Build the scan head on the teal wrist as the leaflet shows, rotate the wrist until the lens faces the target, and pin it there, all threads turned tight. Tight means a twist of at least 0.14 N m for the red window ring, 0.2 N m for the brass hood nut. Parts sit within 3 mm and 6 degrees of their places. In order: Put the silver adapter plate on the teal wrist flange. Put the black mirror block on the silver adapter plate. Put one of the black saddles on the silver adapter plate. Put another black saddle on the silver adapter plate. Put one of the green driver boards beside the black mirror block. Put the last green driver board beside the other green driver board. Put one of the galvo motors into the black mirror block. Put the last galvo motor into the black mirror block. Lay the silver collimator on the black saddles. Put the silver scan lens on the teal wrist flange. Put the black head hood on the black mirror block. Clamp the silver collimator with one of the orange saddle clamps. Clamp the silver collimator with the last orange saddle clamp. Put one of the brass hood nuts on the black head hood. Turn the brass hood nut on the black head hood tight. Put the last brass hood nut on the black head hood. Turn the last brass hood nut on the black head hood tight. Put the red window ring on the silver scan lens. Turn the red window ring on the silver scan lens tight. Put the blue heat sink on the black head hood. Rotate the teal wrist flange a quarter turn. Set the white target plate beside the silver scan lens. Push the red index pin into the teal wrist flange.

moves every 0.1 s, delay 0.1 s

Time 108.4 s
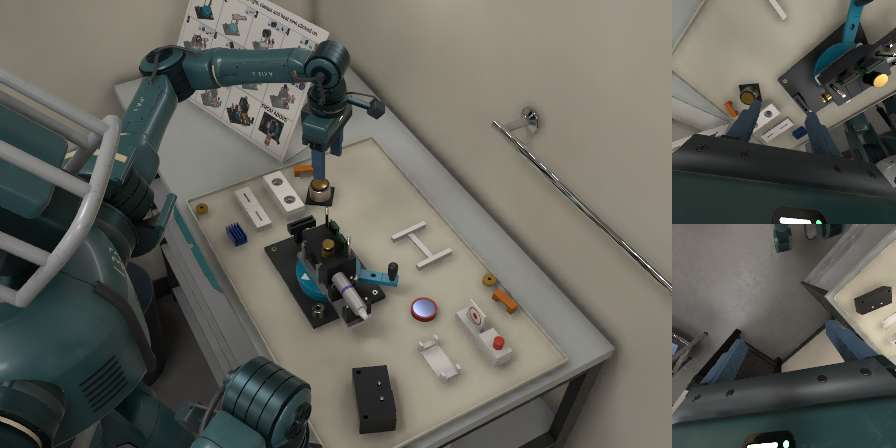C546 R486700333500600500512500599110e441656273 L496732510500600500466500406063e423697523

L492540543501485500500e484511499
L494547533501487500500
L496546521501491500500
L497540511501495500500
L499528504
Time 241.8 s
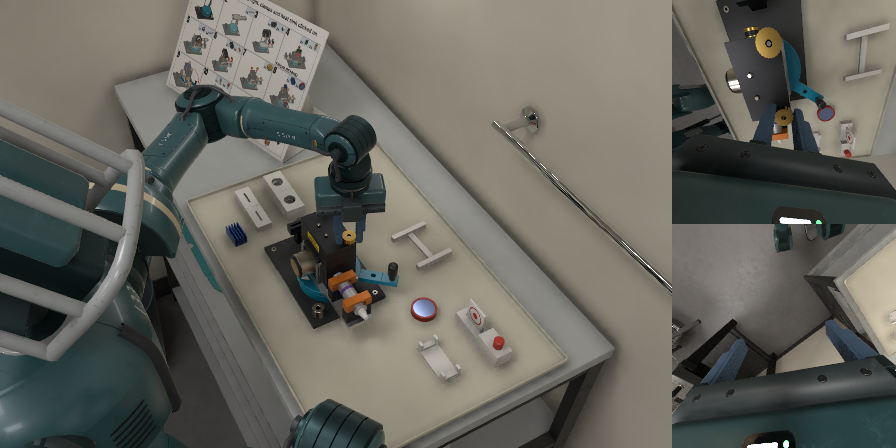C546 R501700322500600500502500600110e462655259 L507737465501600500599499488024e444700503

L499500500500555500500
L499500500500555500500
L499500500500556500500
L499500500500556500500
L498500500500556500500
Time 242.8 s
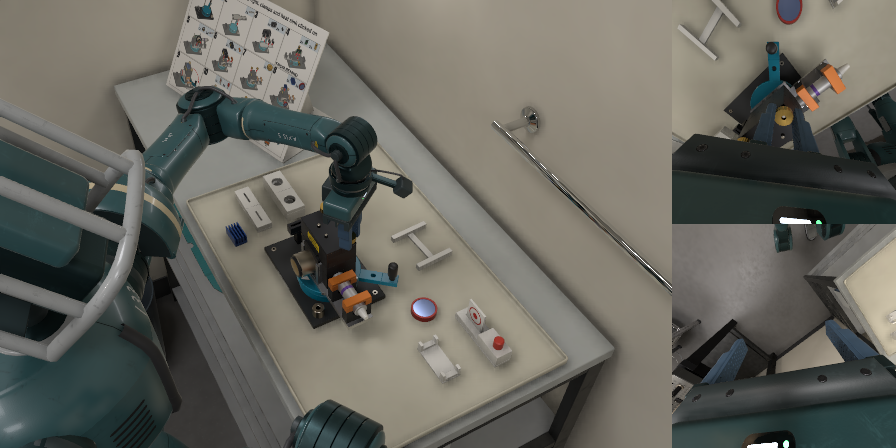C546 R502700322499600500502500600110e462655259 L507737464501600500439501421024e444701503

L499500502501555501500e499497501
L499500502501555501500
L499500502501555500500
L499500502500556500500
L499500502500556500500
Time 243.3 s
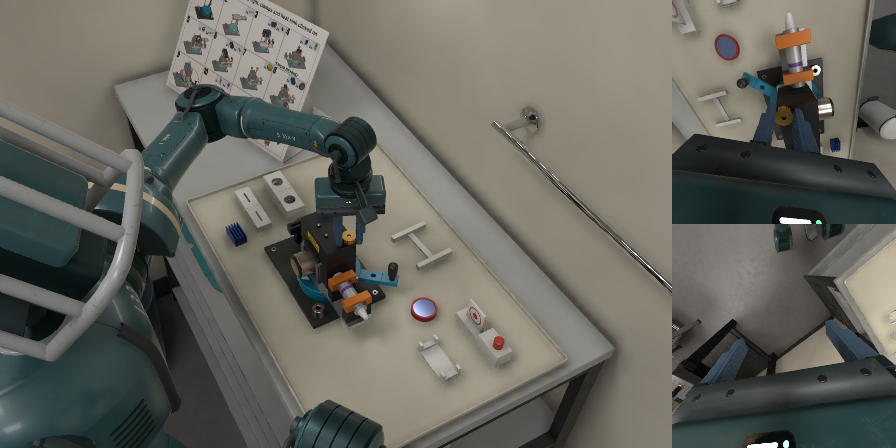C546 R501700322500600500502500600110e462655259 L507737464501600500401501514024e444700503

L500500502501555500500
L500500502501555500500
L500500502500555500500
L500500502500555500500
L501500502501555500500
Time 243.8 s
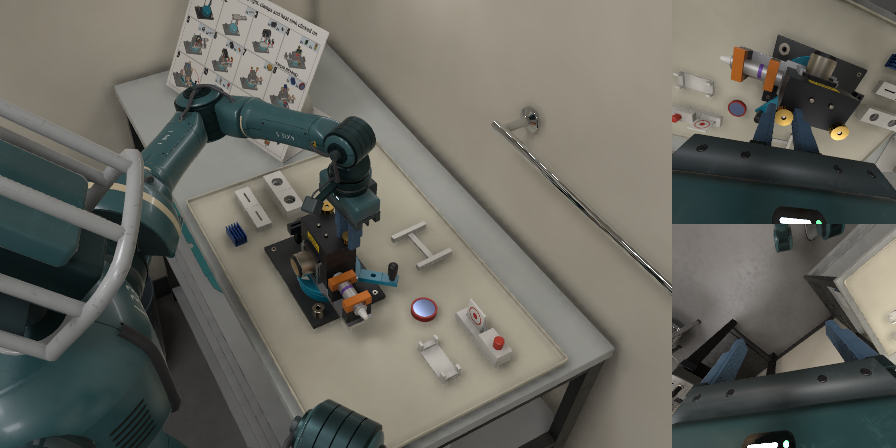C546 R501700322500600500502500600110e462655259 L506737464501600500463500593024e444700503

L501500501501556500500
L501500501500552500500
L501500501500532500500
L501500501500511500500
hold
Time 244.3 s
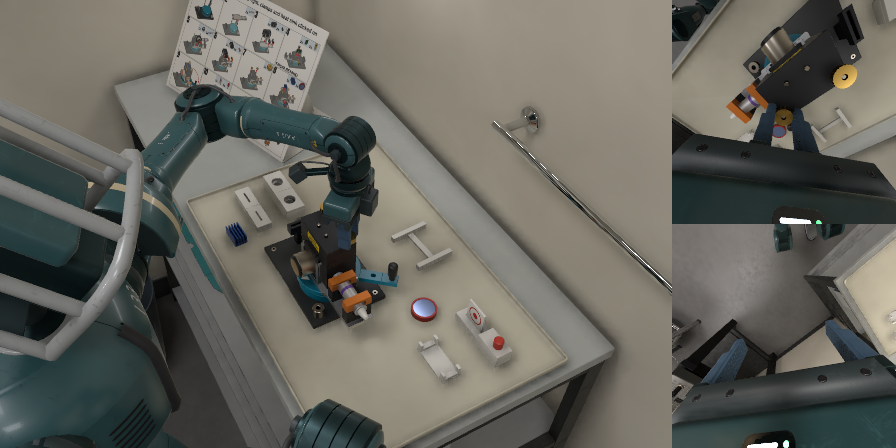C546 R501700322500600500502500600110e462655259 L506737464501600500542500591024e444700503

hold
L501500500500476500510
L501500500500453500500
L500500500500445500500
L500500500500444500500
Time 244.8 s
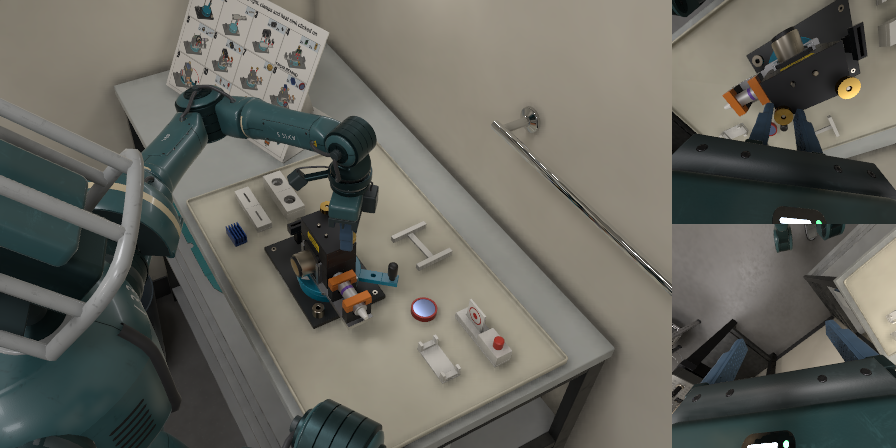C546 R501700322500600500502500600110e462655259 L507737464501600500499500600034e444700503

L500500500500444500500
L500500500500444500500
L500500500500444500500
L500500500500445500500
L500500500500445500500e499496501
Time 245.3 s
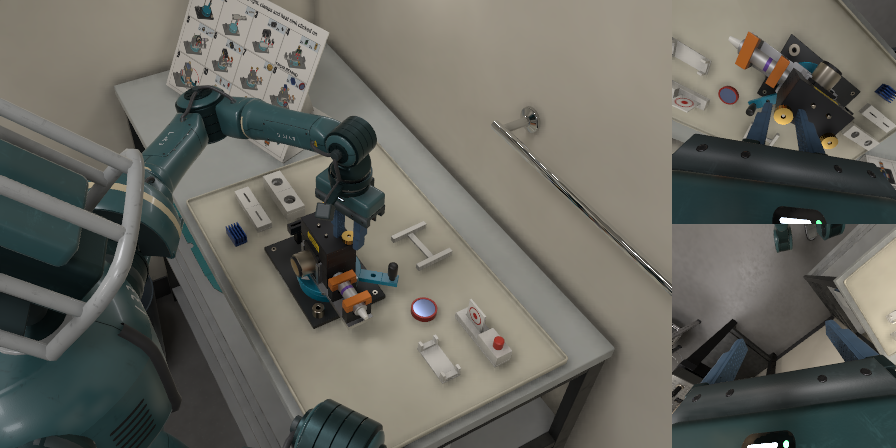C546 R501700322500600500502500600110e462655259 L507737464501600500412500548034e444700503

L500500500501444500500
L500499500501444500500
L500500500500445499500
L500500500500445499500
L500500500500444500500
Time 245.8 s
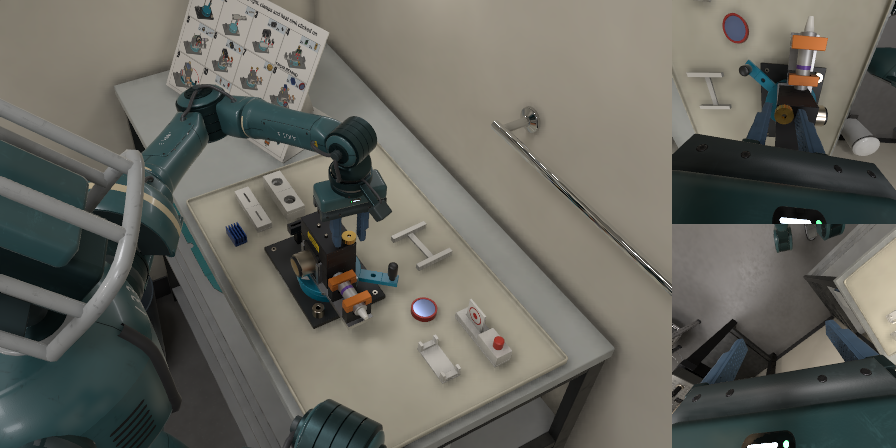C546 R501700322500600500502500600110e462655259 L507737464501600501415501448034e444700503

L500500500500444500500
L500500500500445500500
L500500500500445500500
L500500500500444499500
L500500500500444499500
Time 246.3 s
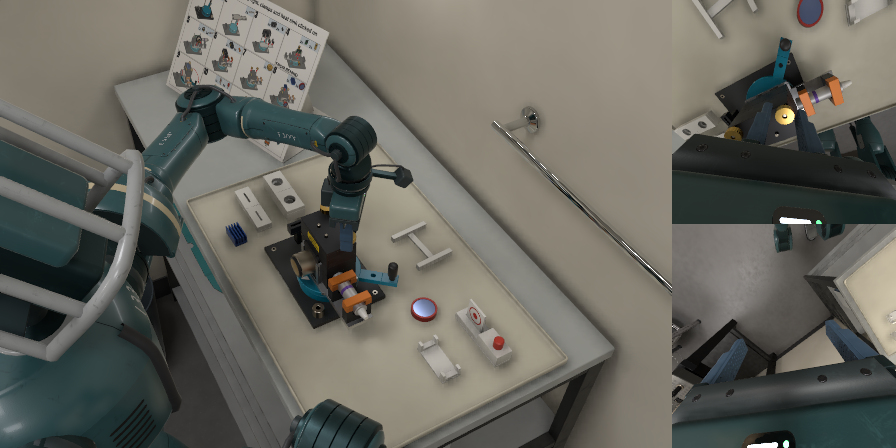C546 R501700322500600500502500600110e462655259 L507737464500600500503500400034e444700503

L500500500500445500500
L500500500500445500500
L500500500500444500500
L500500500500444500500
L500500500500445500500
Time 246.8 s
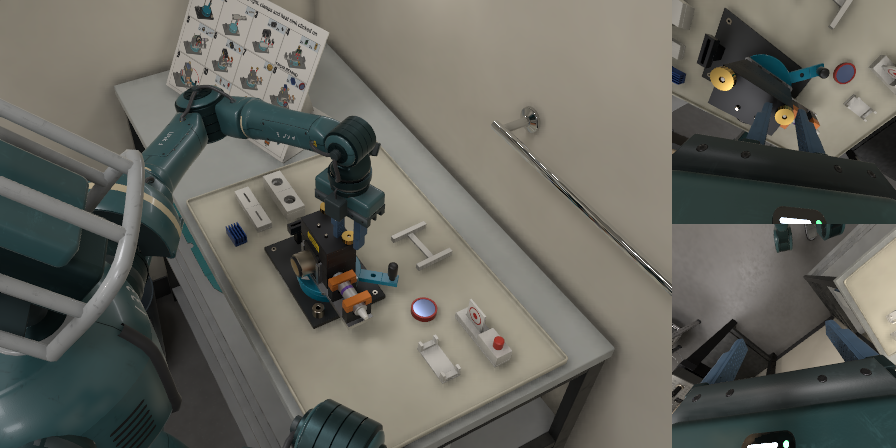C546 R501700322500600500502500600110e462655259 L507737465501600500589499454034e444700503

L500500500500445500500
L500500500500445500500
L500500500500444500500
L500500500500452500467
L500500500500491500500
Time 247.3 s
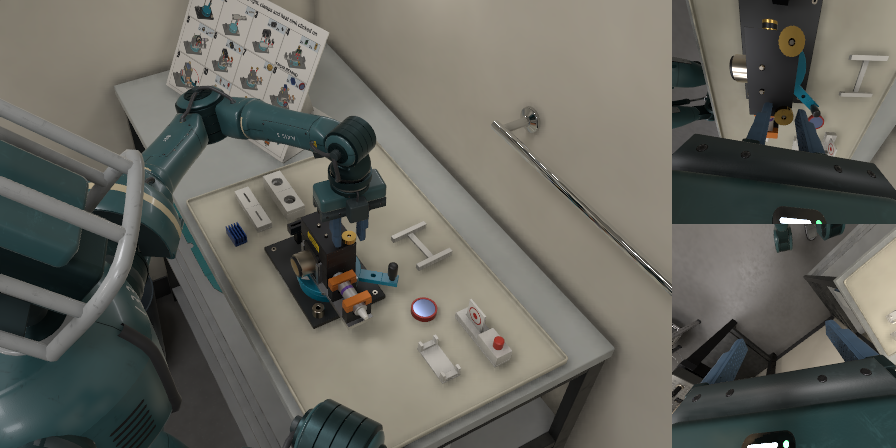C546 R501700322500600500502500600110e462655259 L507737465501600500585499553033e444701503

L500500500500533500500e500498500
L500500500500553500500
L500500500500556500500
L500500500500556500500
L500500500500556500500
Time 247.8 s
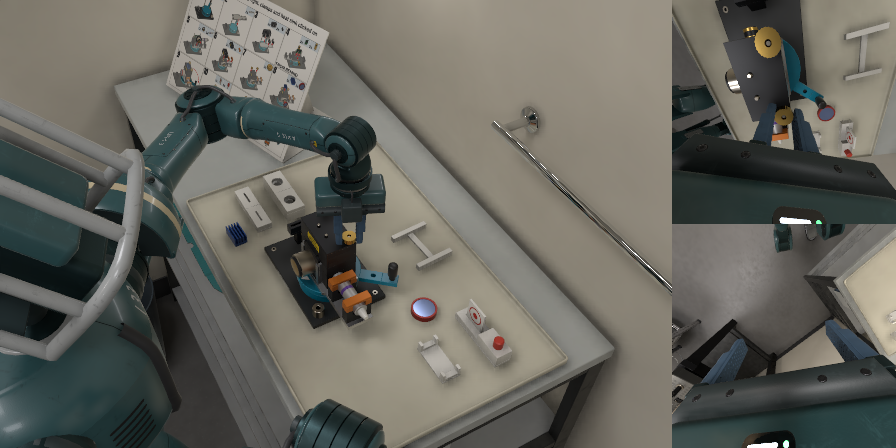C546 R501700322500600500502500600110e462655259 L507737464501600500599499488024e444700503

L499500500500556501500
L499500500500556501500
L499500500500557500500
L499500500500557500500
L499500500500556500500
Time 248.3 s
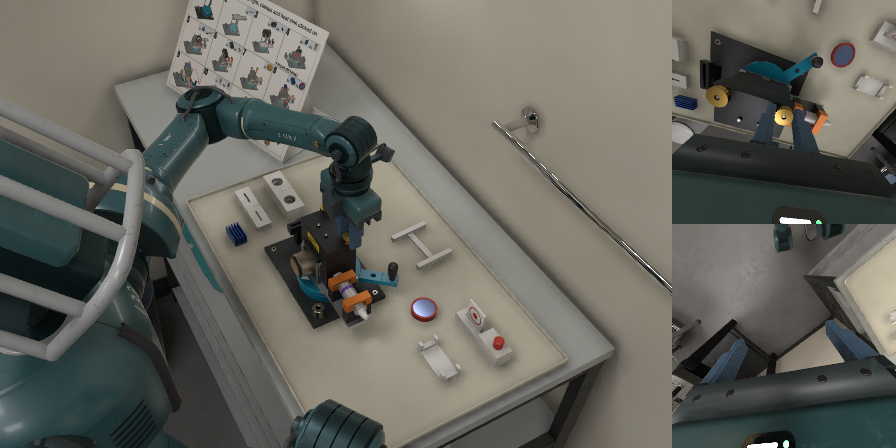C546 R501700322499600500502500600110e462655259 L507737464501600500537500407024e444701503

L499500500500556501500
L499500501501556501500
L499500501500556500500
L499500501500556500500e497495502
L499500501500554500500
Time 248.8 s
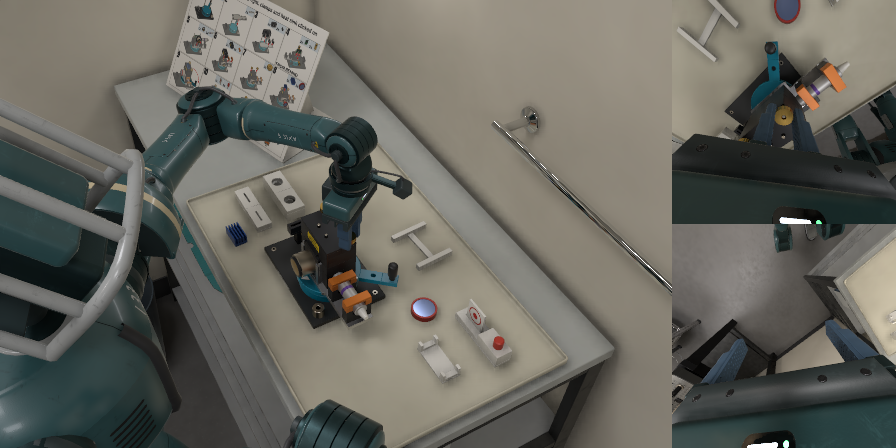C546 R501700322500600500502500600110e462655259 L507737464501600500437501422024e444700503

L499500501500541500500
L501500500500480500500
L501500499
hold
hold
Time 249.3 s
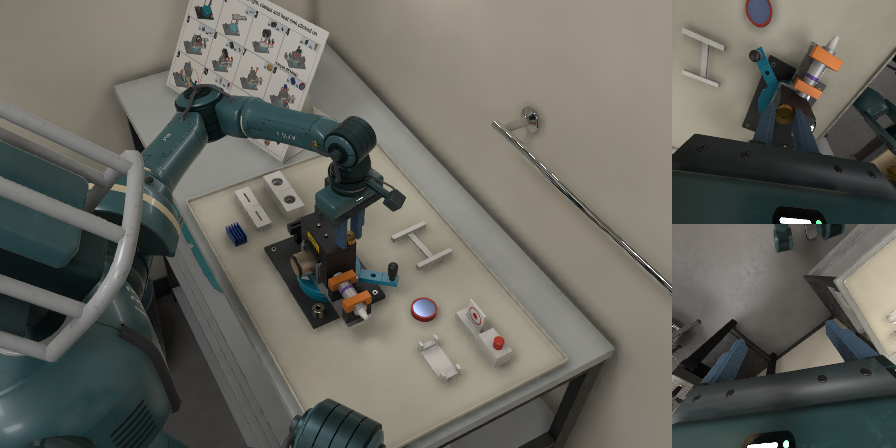C546 R501700322500600500502500600110e462655259 L507737464501600500428501431024e444700503

hold
L501500499500510500500
L501500499500522500500
L501500500500527500500
L500500500500527499500
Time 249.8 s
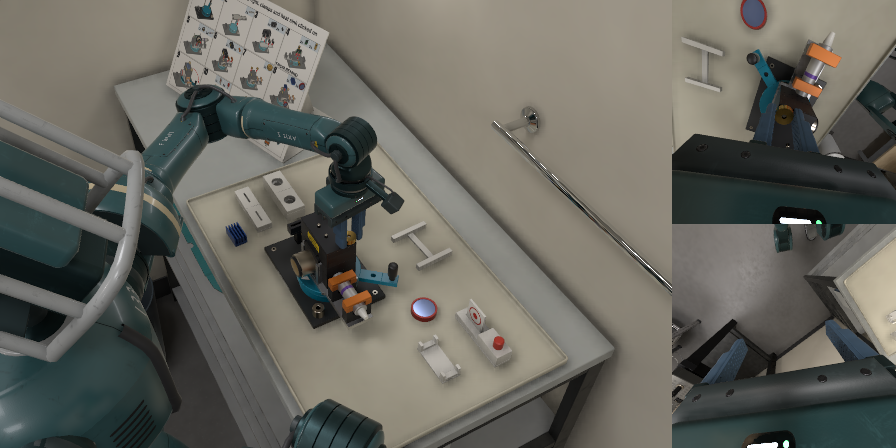C546 R501700322500600500502500600110e462655259 L507737464500600500415501447024e445700503

L500500500500526499500
L500500500500527500500
L500500500500527500500
L500500500500525500500
L500500500500516500500
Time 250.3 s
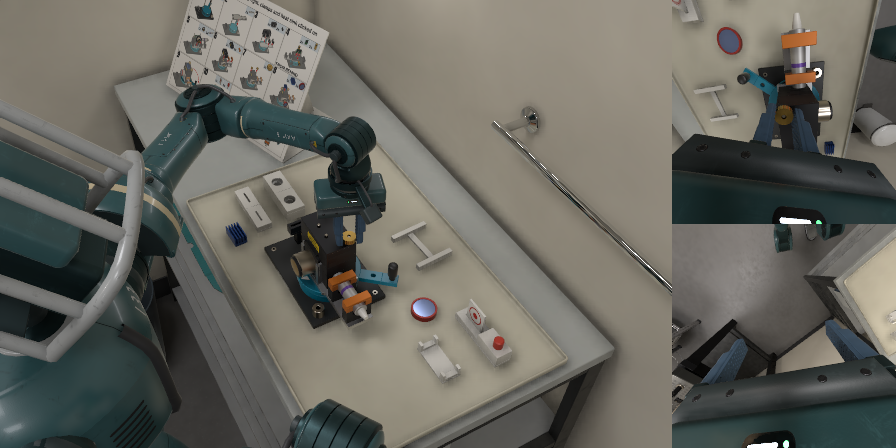C546 R501700322500600500502500600110e462655259 L507737464501600500400501493024e444700503

hold
hold
L500500500500501500511
hold
hold
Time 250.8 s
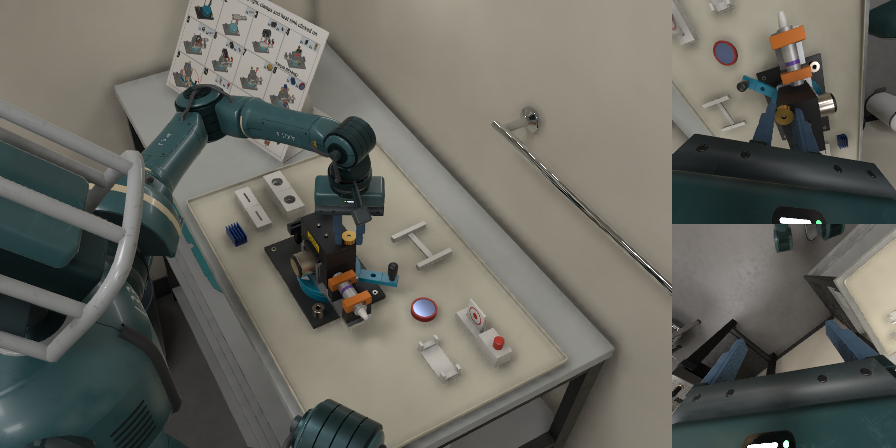C546 R501700322500600500502500600110e462655259 L507737464501600500400501502027e444700503

hold
L500499500
L500492500
L501484500
L504480499
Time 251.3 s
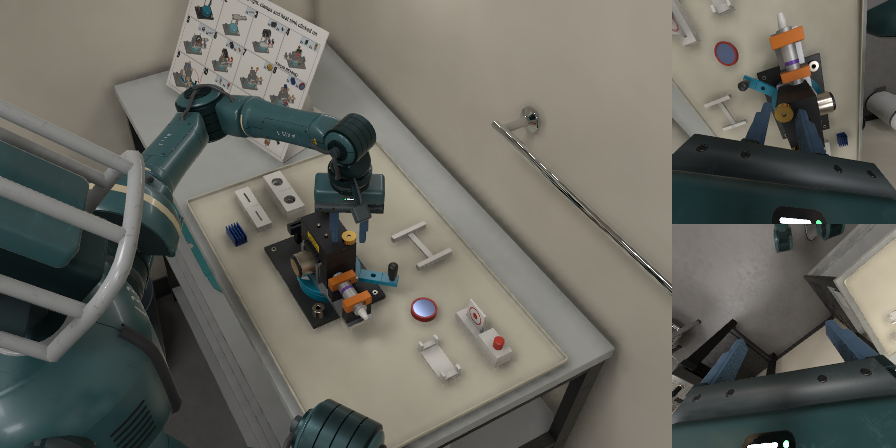C546 R501700322500600500502500600110e462655259 L507733464501600500400501503035e445700503

L511481497500498500500
L528487492500495500500e532504488
L544496487500492500500e543499482
L552507485500489500500e544493479
L551518486501487500533e538494479
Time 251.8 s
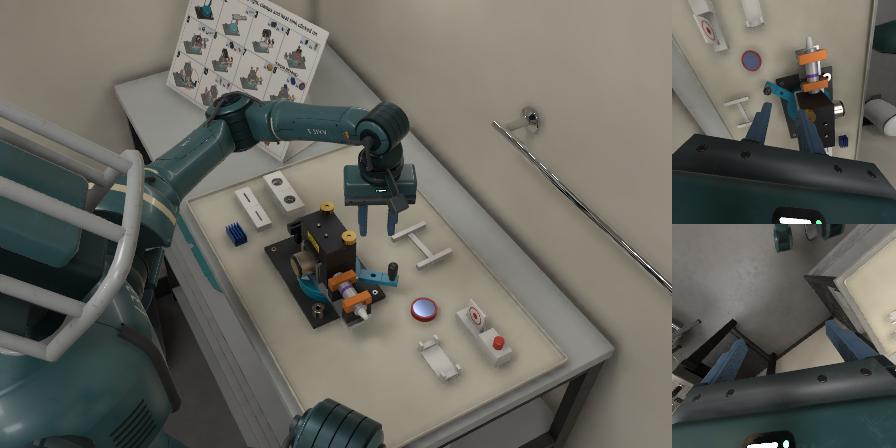C546 R501700322500600500502500600110e462655259 L524729459501600500400501491035e463700495

L544533488501487500500e530503480
R500500500 L535547490500487499500
L523555493500488499500
L513557496500490499500
L507550498500494499500
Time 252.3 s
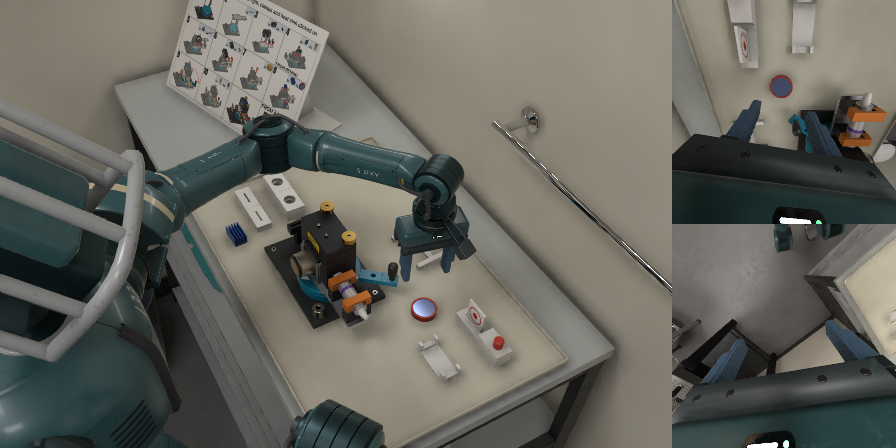C546 R501700322500600500502500600110e462655259 L541753454500600500405500469068e473706487

L503541500
L501528501
L500517500
L499508500
hold
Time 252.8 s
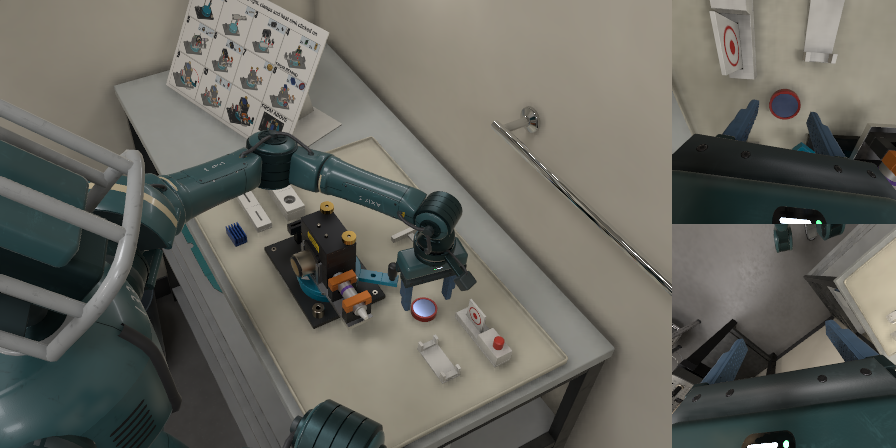C546 R501700322500600500502500600110e462655259 L542766454501600500405501467068e473711486

L500500500
hold
L500500500
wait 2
L500504500
L501509499
L501512499
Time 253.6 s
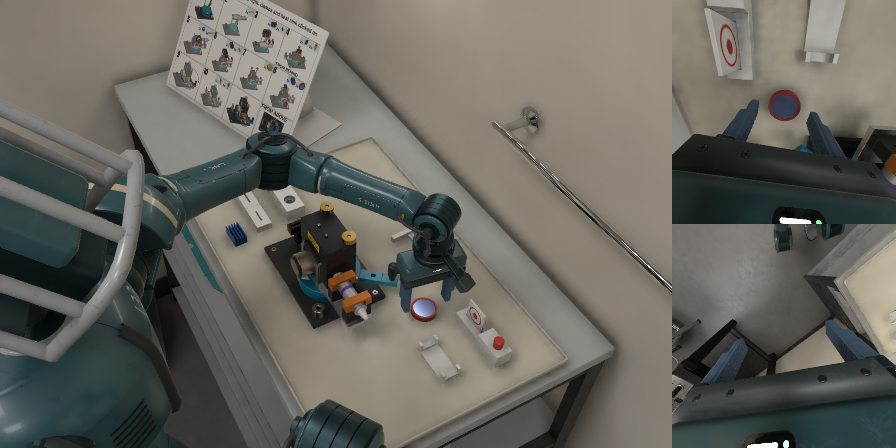C546 R501700322500600500502500600110e462655259 L542768454501600500405501467068e473712485

L500513499
L500510500
L500506500
L500503500
hold
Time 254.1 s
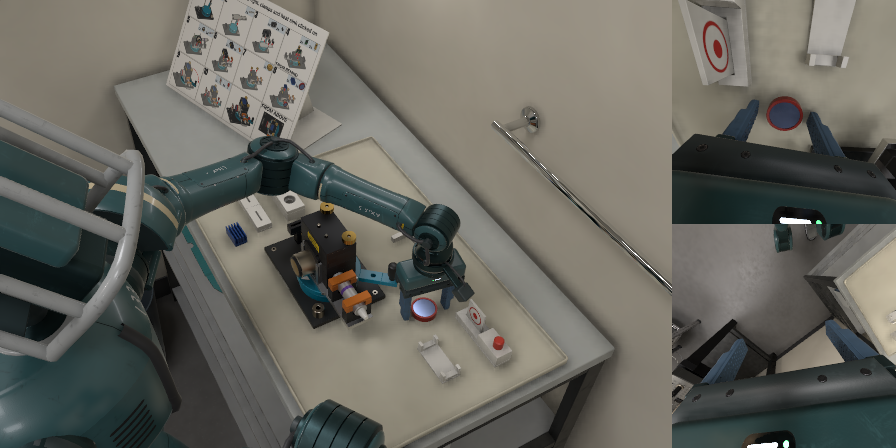C546 R501700322500600500502500600110e462655259 L542773454501600500405501468068e473713485

hold
L500499500500500500460
L500499500500500500460
L500500500500500500460
L500500500500500500460
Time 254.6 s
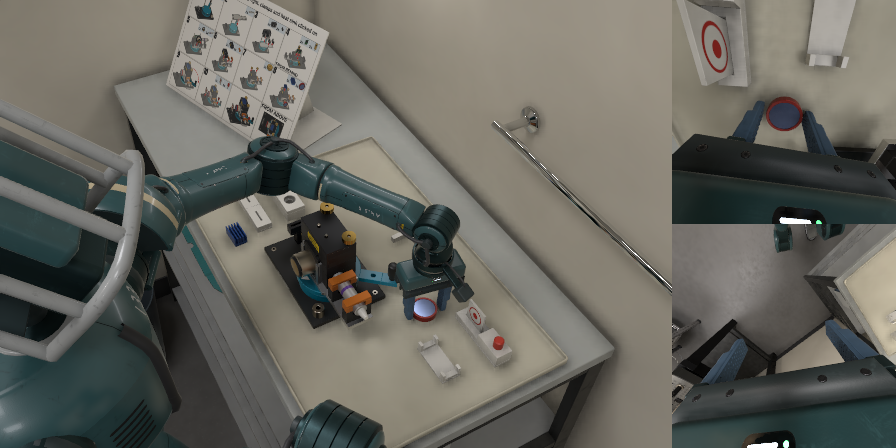C546 R501700322500600500502500600110e462655259 L542773454501600500405501468046e473713485

L500500500500500500460
L500500500500500500490
L500500500500500500490
L500500500500500500490
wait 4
L500495500
L500488500
L498481498500501499500
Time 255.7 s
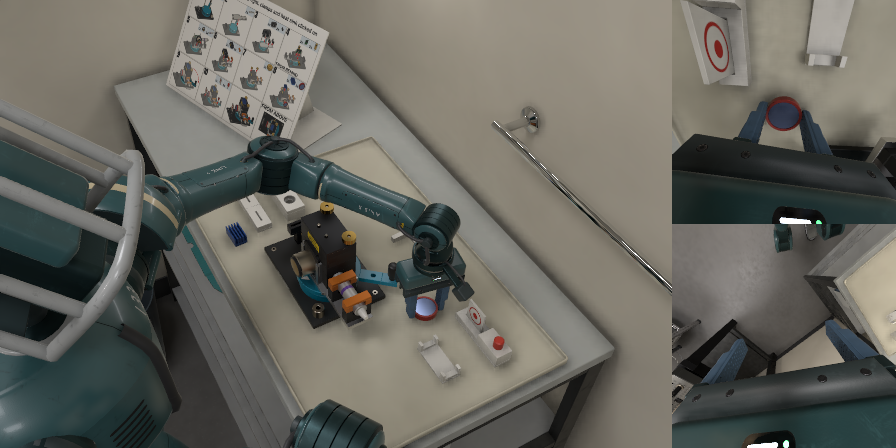C546 R501700322500600500502500600110e462655259 L542770454501600500405501467046e473712485

L496476495500504500500
L491466488500510500500
L486459481500514501500
L484459479500515501500
L485465481500513501500
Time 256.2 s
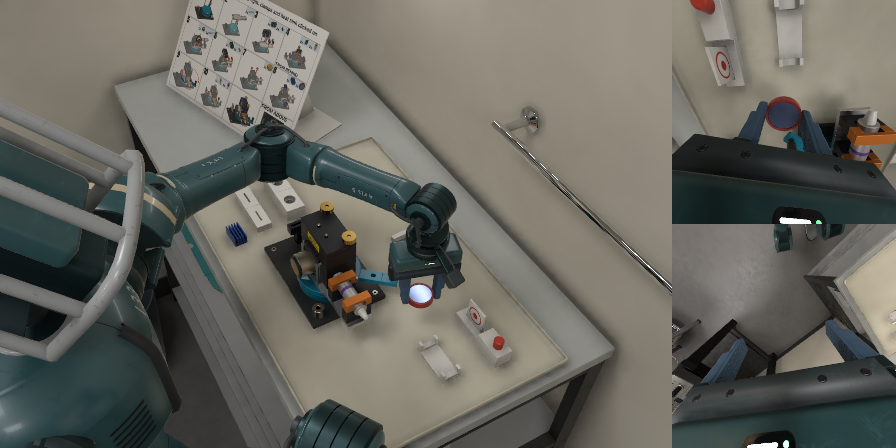C546 R501700322500600500502500600110e462655259 L537754448501600500401501483046e473708487

L489475486500509501500
L493484491500505500500
L497492495
hold
hold
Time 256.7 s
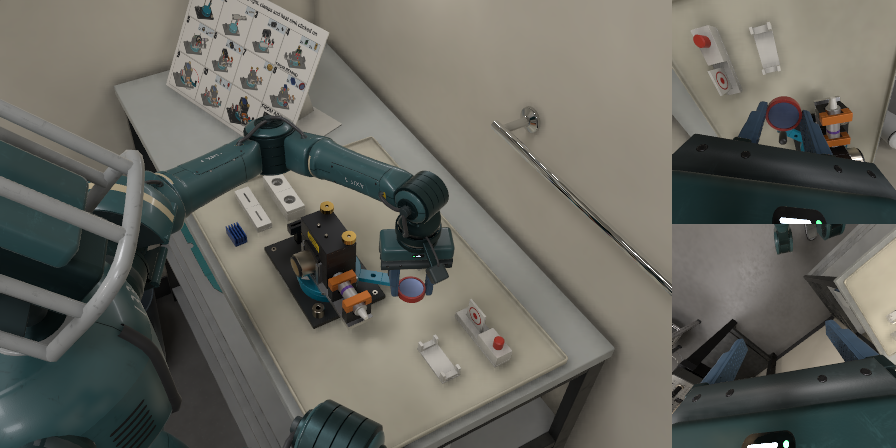C546 R501700322500600500502500600110e462655259 L533744442501600501400501495046e474704487

hold
B499498501
B498494503
B495487505
B493480507
B491474510
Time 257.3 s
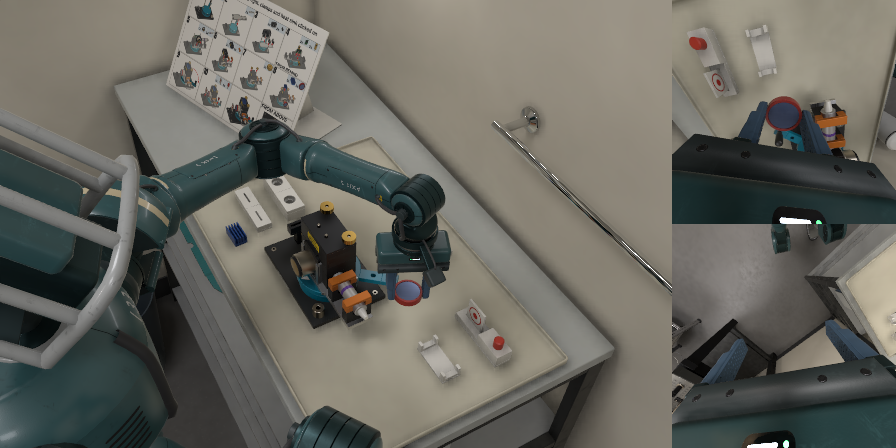C546 R500700319499600500501500600110e462655254 L530744439501600500400501493046e470704483

B489470512
B488467513
B488466513
B489467513
B489470513
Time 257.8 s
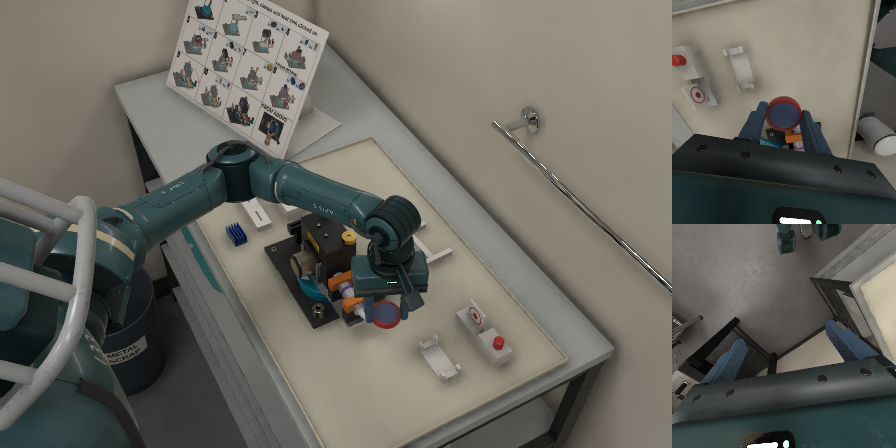C546 R496700305500600500496500600110e461655239 L520744427501600501401501489046e458704468

B490474511
B492478509
B495484506
B497491504
hold
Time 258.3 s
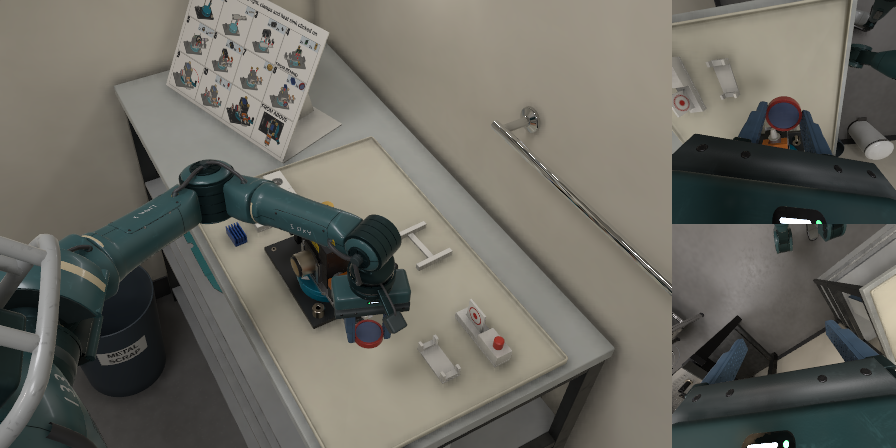C546 R494701297500600500493500600110e461655230 L514744419501600501401501486046e451704459

hold
hold
hold
hold
hold
